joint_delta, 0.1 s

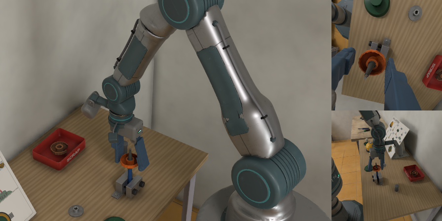R joints -3 32 121 1 27 78, 486 26 116, 0 0 -100, 97 25 0, 67. Torso joints 255. Base. Camera -382 804 1168, 54 -59 -60, -71 -70 5

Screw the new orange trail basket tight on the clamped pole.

R497500500499501473460 B500500500
